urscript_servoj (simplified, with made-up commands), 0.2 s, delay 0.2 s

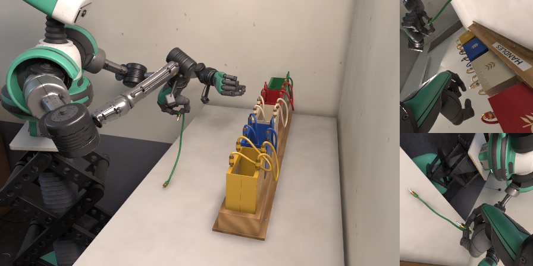R joints 78 70 -57 114 122 -85 -118, 423 -185 206, 48 37 -80, -81 53 -25, 0, tips 18 36 106, 19 56 108, 6 45 63, -10 43 56, -22 42 51. L joints 59 29 -50 83 115 -26 -143, 668 -14 207, 91 -41 -8, 41 91 -6, 10, tips 17 -29 106, 17 -65 108, 7 -43 74, -10 -40 66, -22 -39 59. Torso joints 248. Base. Camera 344 -1263 641, 11 90 -42, 99 -13 -1
right: servoj([1.3637, 1.2282, -0.9959, 1.9885, 2.1328, -1.4778, -2.0533])
right: rq_move(255)
right: set_thumb([0.018, 0.036, 0.106])
right: set_index([0.019, 0.056, 0.108])
right: set_middle([0.006, 0.045, 0.063])
right: set_ring([-0.010, 0.043, 0.056])
right: set_little([-0.022, 0.042, 0.051])
left: servoj([1.0304, 0.5125, -0.8750, 1.4567, 2.0052, -0.4600, -2.4873])
left: rq_move(228)
left: set_thumb([0.017, -0.029, 0.106])
left: set_index([0.017, -0.065, 0.108])
left: set_middle([0.007, -0.043, 0.074])
left: set_ring([-0.010, -0.040, 0.066])
left: set_little([-0.022, -0.039, 0.059])
set_torso([0.248])
set_base([0.000, 0.000, 0.0000])

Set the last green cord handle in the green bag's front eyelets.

right: servoj([1.3756, 1.1210, -0.9113, 1.8758, 2.1159, -1.2664, -2.0635])
right: rq_move(254)
right: set_thumb([0.020, 0.049, 0.099])
right: set_index([0.022, 0.043, 0.100])
right: set_middle([0.006, 0.044, 0.064])
right: set_ring([-0.010, 0.042, 0.057])
left: rq_move(227)
left: set_index([0.018, -0.064, 0.108])
left: set_little([-0.021, -0.039, 0.060])
set_base([0.000, 0.000, -0.0004])
